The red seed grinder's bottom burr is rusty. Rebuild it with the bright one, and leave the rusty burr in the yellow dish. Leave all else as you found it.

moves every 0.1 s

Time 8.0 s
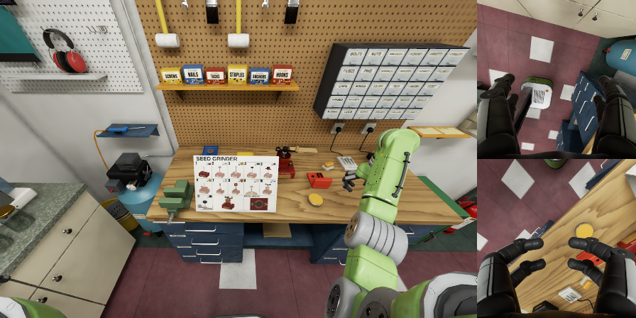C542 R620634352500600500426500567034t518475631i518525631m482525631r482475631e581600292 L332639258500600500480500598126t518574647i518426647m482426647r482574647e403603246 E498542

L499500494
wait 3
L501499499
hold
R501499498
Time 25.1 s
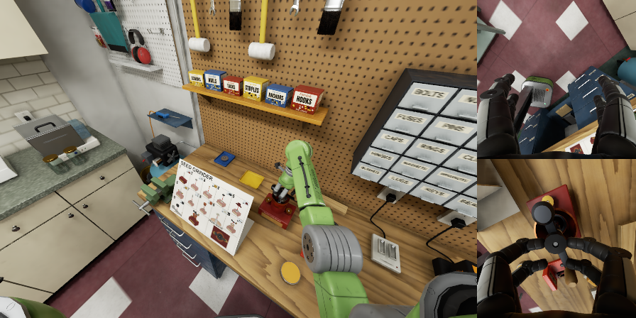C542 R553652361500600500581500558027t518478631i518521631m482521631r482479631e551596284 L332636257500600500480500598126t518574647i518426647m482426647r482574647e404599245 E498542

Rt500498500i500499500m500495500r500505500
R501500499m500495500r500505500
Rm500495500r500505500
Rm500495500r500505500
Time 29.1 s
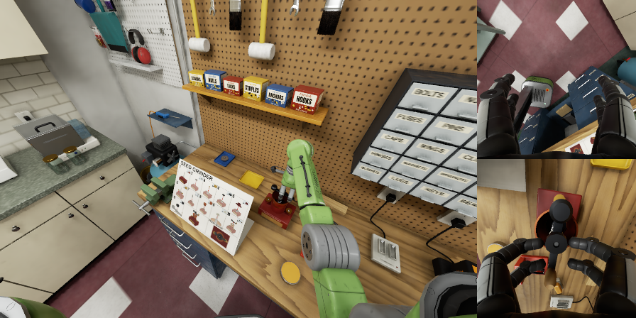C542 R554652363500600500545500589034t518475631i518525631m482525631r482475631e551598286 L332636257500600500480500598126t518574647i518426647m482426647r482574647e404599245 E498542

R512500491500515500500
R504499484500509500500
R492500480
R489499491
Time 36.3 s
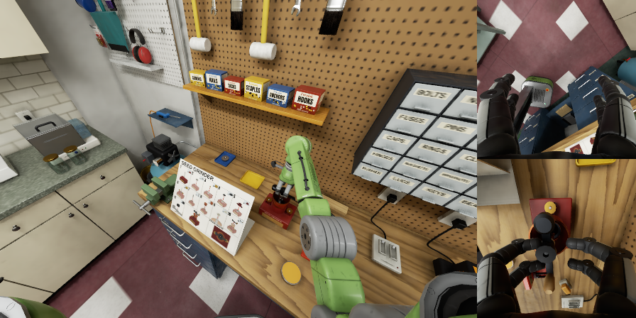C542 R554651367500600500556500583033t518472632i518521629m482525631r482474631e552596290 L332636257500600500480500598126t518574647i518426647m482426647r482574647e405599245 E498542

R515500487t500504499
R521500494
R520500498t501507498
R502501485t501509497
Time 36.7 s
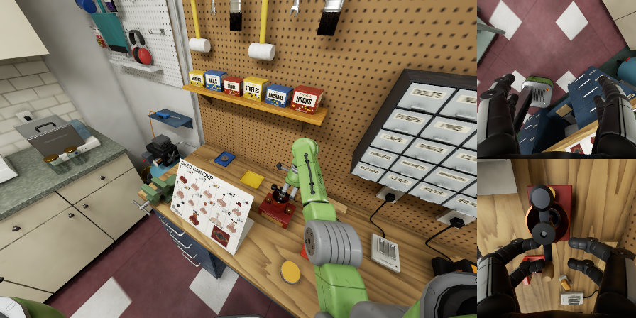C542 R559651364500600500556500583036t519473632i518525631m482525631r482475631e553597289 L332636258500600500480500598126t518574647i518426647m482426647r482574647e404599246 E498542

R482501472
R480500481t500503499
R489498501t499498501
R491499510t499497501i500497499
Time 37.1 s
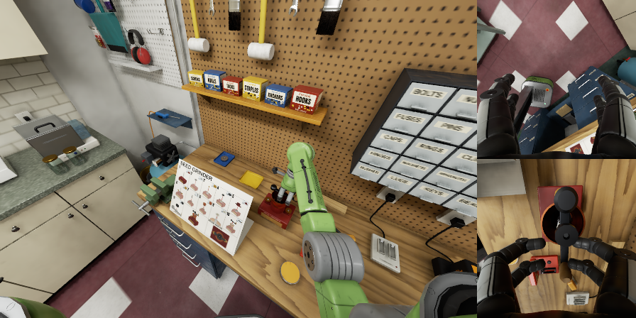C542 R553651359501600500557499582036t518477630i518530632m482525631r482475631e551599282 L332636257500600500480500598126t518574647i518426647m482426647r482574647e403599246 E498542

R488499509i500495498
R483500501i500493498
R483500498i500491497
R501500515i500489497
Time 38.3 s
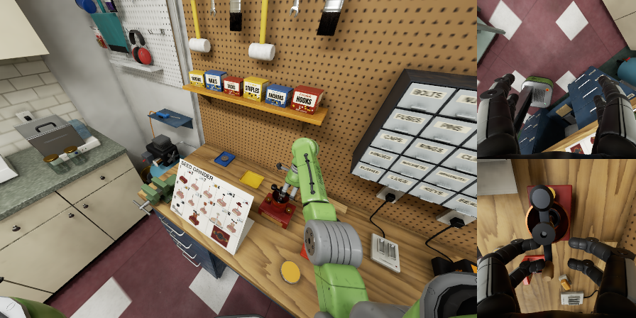C542 R559651364500600500556500583036t518473631i518525631m482525631r482475631e553597289 L332636258500600500480500598126t518574647i518426647m482426647r482574647e404599246 E498542

R482500471t501508497
R480500481t500502499
R489499501t500498500
R491499511t500497501i500497499
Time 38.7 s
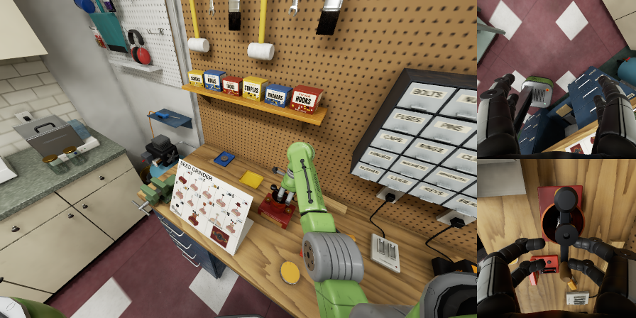C542 R553651359501600500557499582037t519477630i518530632m482525631r482475631e550599282 L332636257500600500480500598126t518574647i518426647m482426647r482574647e403599246 E498542

R488500509i500495498
R483500502i500493498
R483500498i500491497
R501500515i500489497
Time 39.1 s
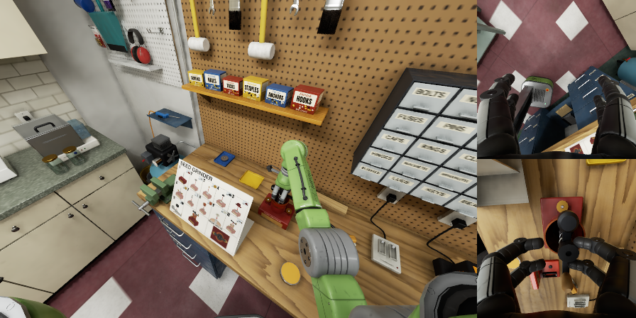C542 R548651360500600500557500582039t519475630i518530632m482525631r482475631e549598282 L332636257500600500480500598126t518574647i518426647m482426647r482574647e404599245 E498542

R522499533i500488496
R524498530i500494498
R513500514i500501501
R507500504i500504502
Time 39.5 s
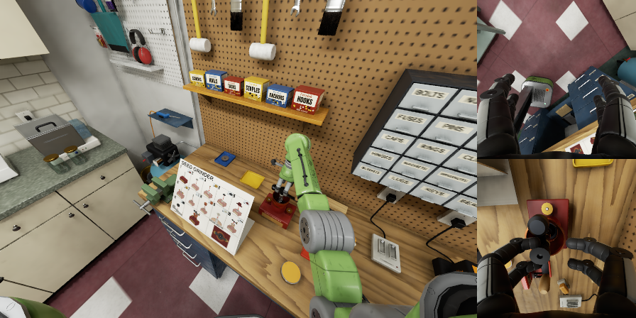C542 R554651370500600500556500583036t519470632i518522630m482525631r482470632e552596294 L332636257500600500480500598126t518574647i518426647m482426647r482574647e405599246 E498542

Rt499500500i500500501m500496499r500506498
R505501501t499509496i500487494m500485493r500518492
R505501493t499517492i500476486m500475486r500529485e500505492
R505500485t500521489i500475484m500476484r500532481e500511485 Le499499500
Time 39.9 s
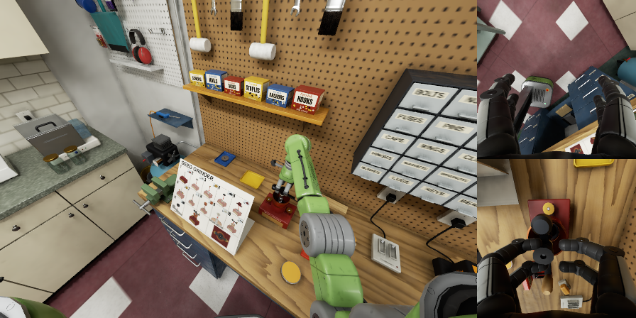C542 R553651368500600500556500583016t518475630i518507621m482506621r482486625e552596292 L333636257500600500480500598126t518574647i518426647m482426647r482574647e405599246 E498542

R510499484t500519491i500488494m500489494r500523488e502511487 Le499498500
R517498488t500513495i500498504m500497504r500508500
R524499492t500507498i500497505m500498505r500502505
R526501492t500503499i500501506m500502505r500497505
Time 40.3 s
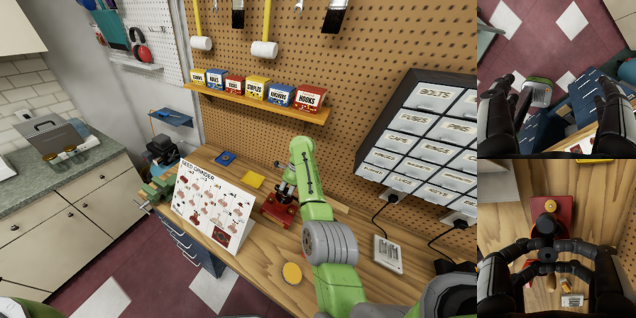C542 R557649365500600501556499583010t519478630i518504624m482504625r482491625e554599288 L333636257500600500480500598126t518574647i518426647m482426647r482574647e407598245 E498542

R512503478t500505499i500501505m500502504
R494505466t499508499i500500504m500500503r500499503
R490507477t500504500i500496502m500500502
R494506494i500488498m500501501r500499502
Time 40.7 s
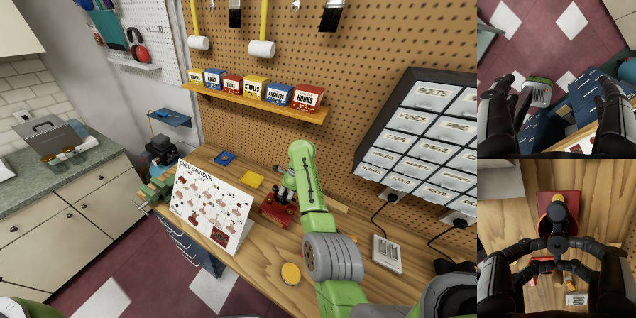C542 R554649358501600501557499582025t519482630i518523635m482506628r482490628e551599279 L332635256500600500480500598126t518574647i518426647m482426647r482574647e404598243 E498542

R495504501t500502499i500484495m500502501r500498501
R486500502t500501501i500492495m500510503r500494502
R478500498t500495501i500498494m500515502r500489502
R476501495t500491501i500499492m500516501r500487501
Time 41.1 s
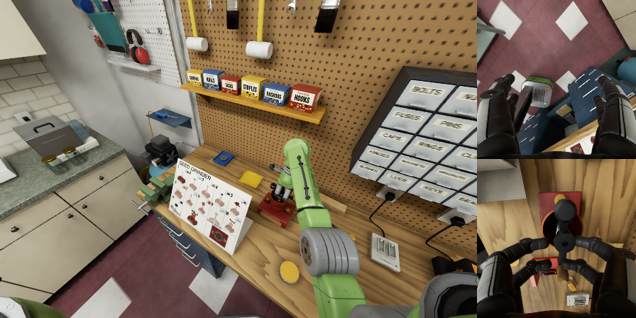C542 R549649360500600501558500582038t519481631i518535635m482517630r482482630e548599284 L331634257500600500480500598126t518574647i518426647m482426647r482574647e402598245 E498542

R483502495i500492491
Ri500485491m500506500
R499499495i500484492
Ri500484493
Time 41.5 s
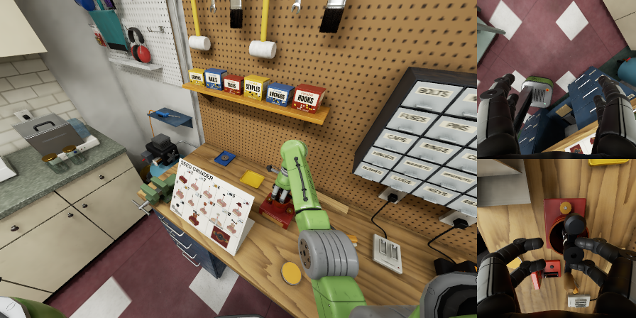C542 R547650359500600500557500582043t519475631i518534630m482526631r482475630e549599282 L332635256500600500480500598126t518574647i518426647m482426647r482574647e404598244 E498542

Ri500483493
Ri500482493
Ri500481493m500499500
R500498497i500480493
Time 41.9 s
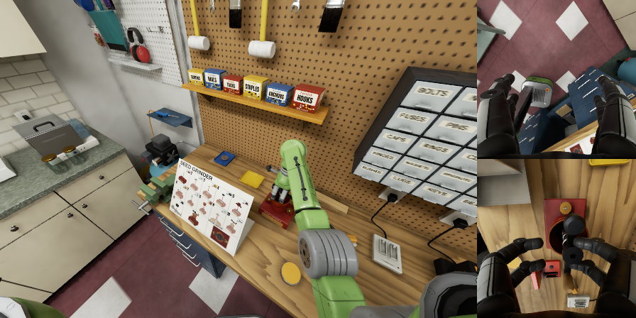C542 R547650359500600500556500583041t519475631i518531630m482526630r482475630e549598282 L332635256500600500480500598126t518574647i518426647m482426647r482574647e404598244 E498542

Ri500480493
Ri500480493m500498500
hold
Ri500484493m500495500
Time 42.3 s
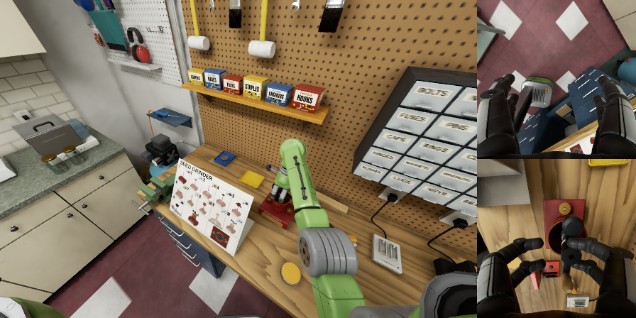C542 R547650359500600500556500583031t519475631i518522630m482530632r482475630e549598282 L332635256500600500480500598126t518574647i518426647m482426647r482574647e404598244 E498542

R501499494m500494499
R507499501i500489494m500492499
R520500519i500491495m500491498
R527499525i500495496m500492498
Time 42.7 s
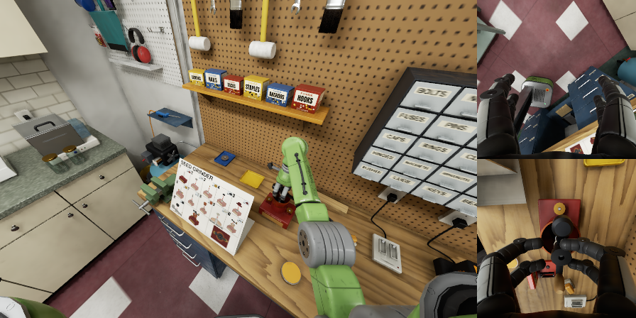C542 R550650363500600499556501583022t519475631i518513626m482524631r482475630e550598287 L332635256500600500480500598126t518574647i518426647m482426647r482574647e405598245 E498542

R521498509i500501499m500497499
R510500491i500508504m500502500
R510500485501501500500t500504498i500511505
R513499490i500510504
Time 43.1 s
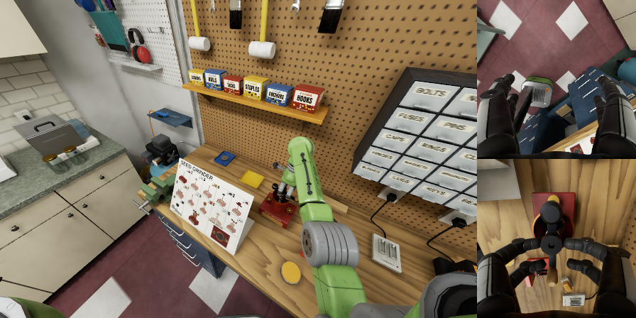C542 R555650363500600500557500582031t519473631i518520629m482524630r482475630e552598287 L332635257500600500480500598126t518574647i518426647m482426647r482574647e404598245 E498542

R517499498t499504498i500507502m500502500
R512500496
R494500478t500504499i500502501
R480500470t500504499
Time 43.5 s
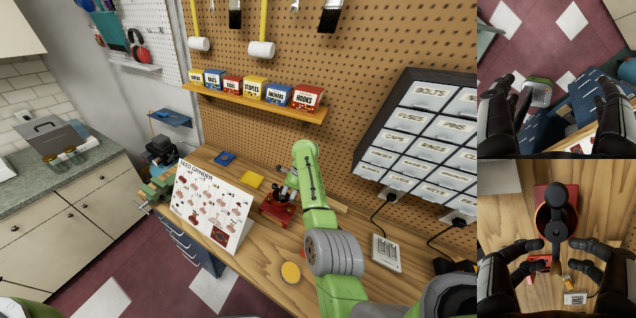C542 R556650358500600501557499582032t518476630i518525630m482525630r482475630e552599283 L332635257500600500480500598126t518574647i518426647m482426647r482574647e404598245 E498542

R484499486t500500501
R491499505t500498501
R490500512i500494498
R484500508i500492498
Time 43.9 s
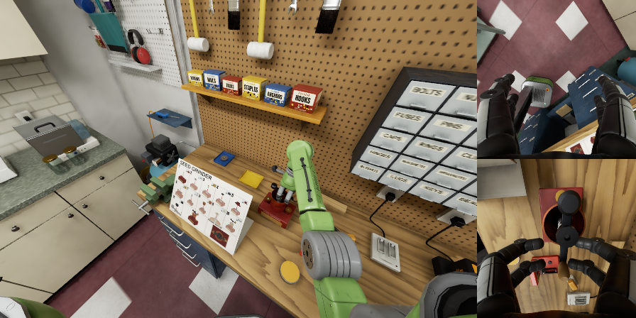C542 R552649359500600501558500582042t518475631i518533632m482525630r482475630e549599283 L332635257500600500480500598126t518574647i518426647m482426647r482574647e403598246 E498542

R479500500i500490497
R484500502i500486497
R506500520i500482496
R523499529i500482495
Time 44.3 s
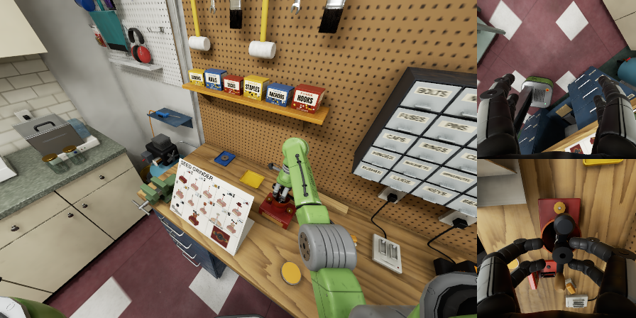C542 R551649365500600500557500582032t518475631i518523630m482525630r482475630e550598286 L332635257500600500480500598126t518574647i518426647m482426647r482574647e405598245 E498542

R520498513i500494498
R511500492i500503501
R510501485i500506502
R513500490t500503499
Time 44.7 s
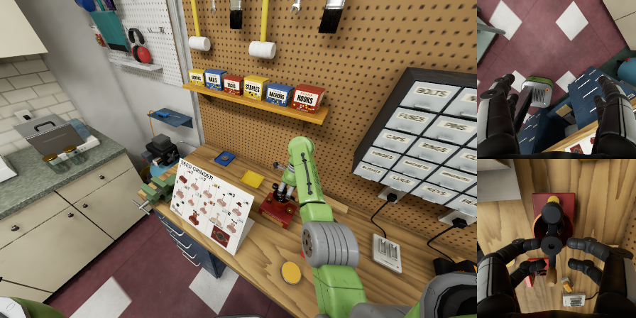C542 R555649363500600500557500582034t518473631i518523630m482525630r482475630e552598287 L332635257500600500480500598126t518574647i518426647m482426647r482574647e404598245 E498542

R518500498i500503501
R513499495
R494500478t500504498
R480500470
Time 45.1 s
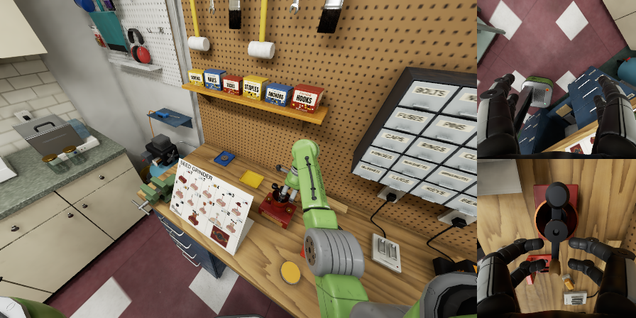C542 R555650358500600501557499582033t518476630i518525631m482525630r482475630e552599283 L332635257500600500480500598126t518574647i518426647m482426647r482574647e404598245 E498542

R483499486t501500500
R491499505t500499501
R490500512i500494498
R484500509i500493497
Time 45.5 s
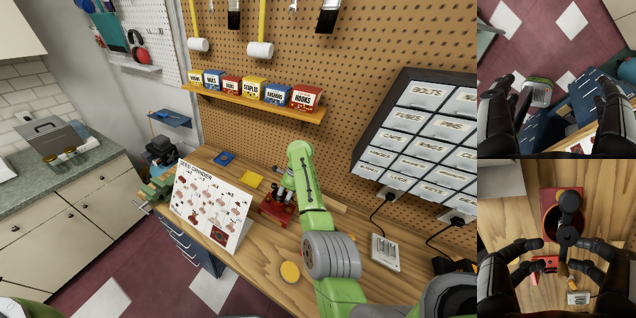C542 R552649359500600501558500582042t518475631i518533632m482525630r482475630e549599283 L332635257500600500480500598126t518574647i518426647m482426647r482574647e403598246 E498542

R478500500i500490497
R484500502i500487496
R506500520i500482496
R523499529i500482495
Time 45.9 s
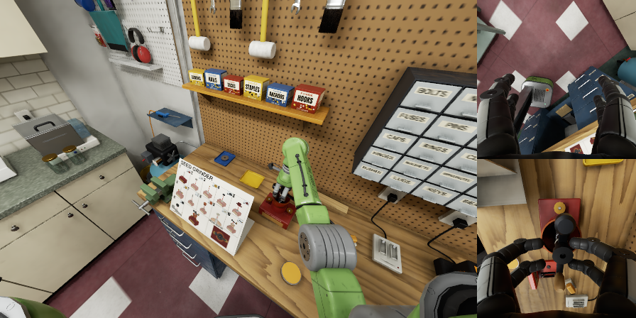C542 R551649365500600500557500582032t518475631i518523629m482525630r482475630e550598286 L332635257500600500480500598126t518574647i518426647m482426647r482574647e405598245 E498542

R520498513i500494498
R511500492i500503501
R510500486i500506502
R513500489i500505502
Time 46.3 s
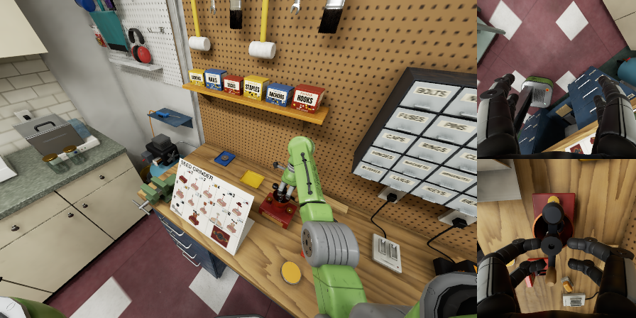C542 R555649364500600500557500582034t518473631i518523630m482525630r482475630e552598287 L332635257500600500480500598126t518574647i518426647m482426647r482574647e404598245 E498542

R516500495t500503499
R514500496
R502499488
R490499485t500503499
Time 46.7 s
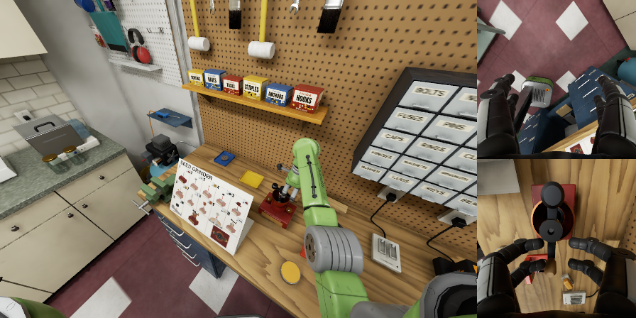C542 R557649360500600501557500582033t518476630i518525630m482525630r482475630e552599284 L332635257500600500480500598126t518574647i518426647m482426647r482574647e404598245 E498542

R486500494t501500500
R489499504t500499500
R495500505
hold
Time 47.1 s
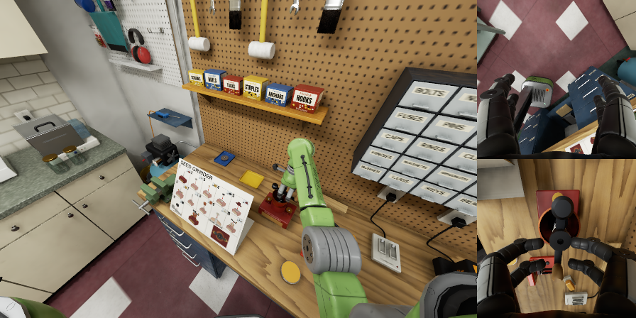C542 R554649361500600500557500582035t518475630i518527631m482525630r482475630e551598285 L332635257500600500480500598126t518574647i518426647m482426647r482574647e404598246 E498542

hold
hold
Ri500498499
R501499499
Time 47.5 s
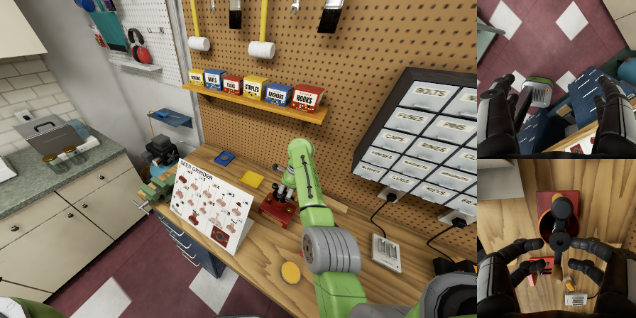C542 R554649361500600500557500582035t518475630i518527631m482525630r482475630e551598284 L332635257500600500480500598126t518574647i518426647m482426647r482574647e404598245 E498542

hold
Ri500497499
R500500499500502500500i500497500
R500500499500509500500i500497500e500502501
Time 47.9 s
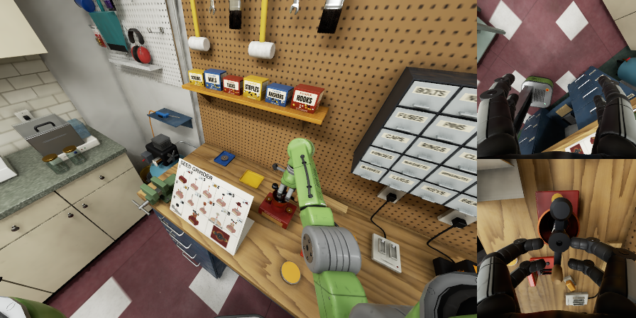C542 R554649361500600500559500581034t518475630i518526631m482525630r482475630e551598285 L332635257500600500480500598126t518574647i518426647m482426647r482574647e404598245 E498542

R499499499500515500500i500497500e499506501 Le500499500
R499499499500519500500
R499499499500519500500
R499500499500518500500
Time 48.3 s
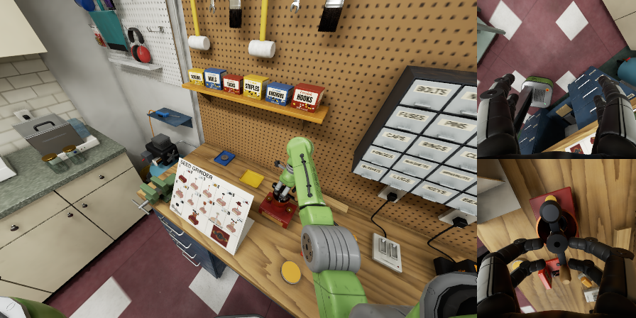C542 R553648361500600500578500563032t518475630i518523631m482525630r482475630e551598285 L332634257500600500480500598126t518574647i518426647m482426647r482574647e404597245 E498542

R500500499500514500500i500501499
Ri500501500
R501499499501502500500i500502500
hold
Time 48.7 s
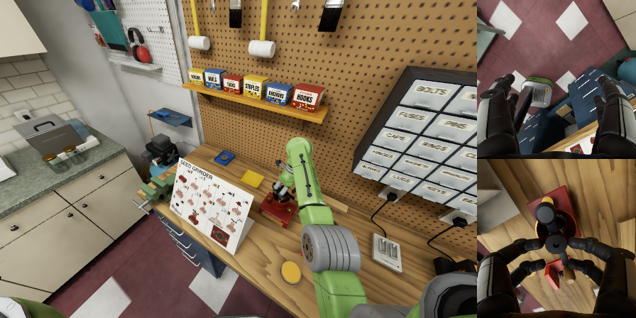C542 R553648361500600500584499555033t518475630i518525630m482525630r482475630e551597285 L332634257500600500480500598126t518574647i518426647m482426647r482574647e404597245 E498542

Rt500504500i500496500m500496500r500504500
Rt500505500m500490500r500510500
Ri500495500m500493500r500505500
Rt500500501i500498500m500495500r500505500
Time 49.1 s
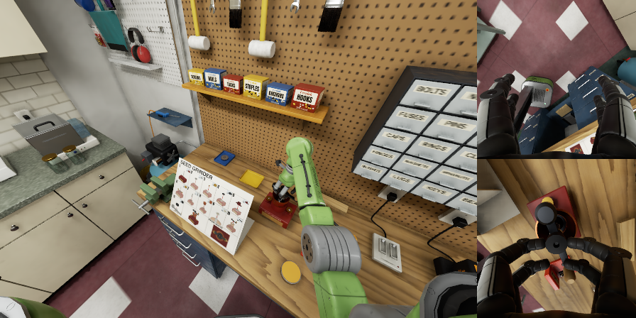C542 R553648361500600501584499555027t518479631i518521631m482517630r482482630e551597285 L332634257500600500480500598126t518574647i518426647m482426647r482574647e404597245 E498542

Rt500499500m500500499r500501500
Rt500501498i500495498m500497498r500504498
Rt500504497i500491496m500493497r500507496
Rt500505498i500491496m500493497r500508496
Rt500507498i500489496m500493498r500507498
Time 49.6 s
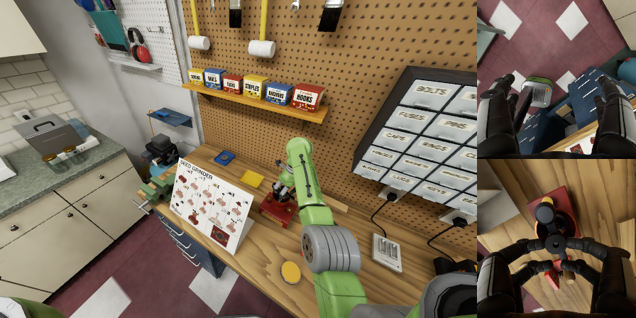C542 R553648361500600500584499555025t518479630i518520630m482512628r482488627e551597285 L332634257500600500480500598126t518574647i518426647m482426647r482574647e404597245 E498542

Rm500495499r500505499
Ri500489496
hold
Rt500507497
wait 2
R500500499
hold
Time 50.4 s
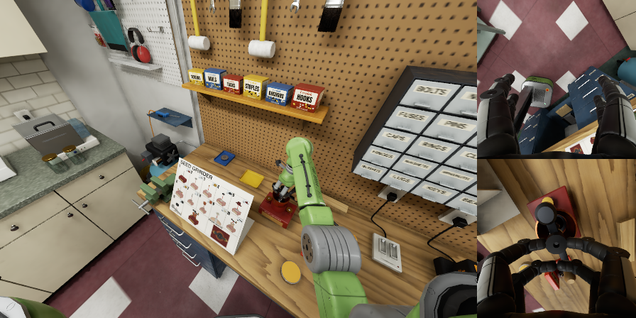C542 R552648361500600501584499555024t518480630i518520631m482507627r482493626e551597285 L332634257500600500480500598126t518574647i518426647m482426647r482574647e404597245 E498542

Rt500505498r500500501
Ri500489496m500501501r500499501
hold
Ri500490496
R501500499500495500500m500501500
R502500500500488500500t500504498r500499500
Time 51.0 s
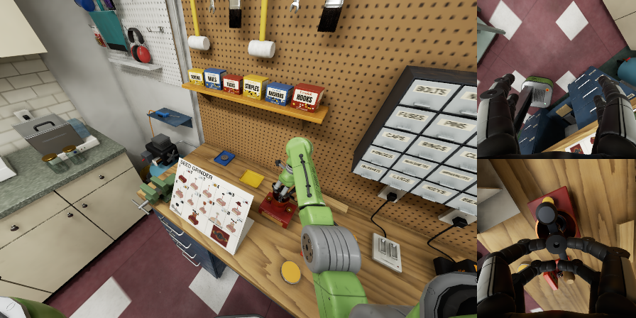C542 R552648361500600501581499558024t518480630i518520631m482509627r482492627e550597285 L332634257500600500480500598126t518574647i518426647m482426647r482574647e404597245 E498542

R502500500500484500500
R502500500500484500500
R502499501500484500500t500505498i500489496m500499500r500501500
R502499501500484500500t500506498i500488495m500498499r500502499
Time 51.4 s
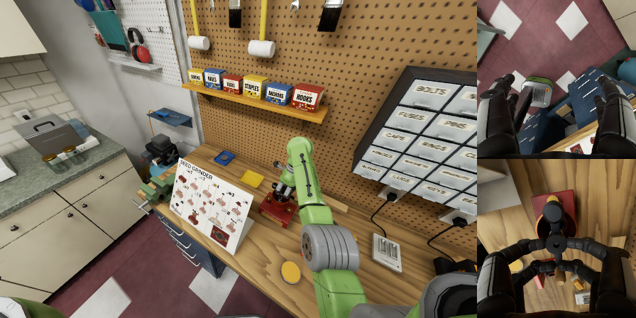C542 R553648362500600501566500575024t518480630i518520631m482508627r482492627e551598285 L332634257500600500480500598126t518574647i518426647m482426647r482574647e404597245 E498542

R501497500500488500500
R501496499
Ri500489495m500501500e500510505
R500497499t500505497r500499501
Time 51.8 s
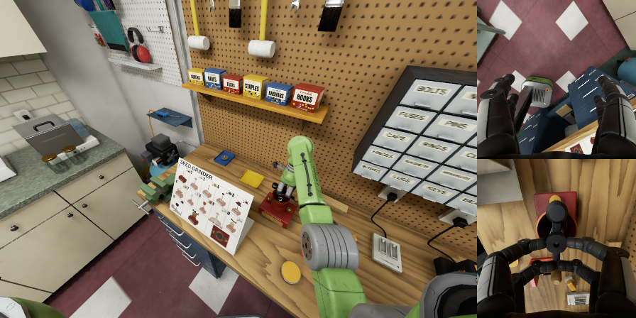C542 R553648362500600500560500580024t518480631i518520631m482508627r482493627e551599286 L332634257500600500480500598126t518574647i518426647m482426647r482574647e404597245 E498542

Rt500504497i500490495m500502501r500498501
Ri500491496m500502501
Rt500504498r500498501
hold
R500499498500500500500t500505497i500490495m500499500r500501500
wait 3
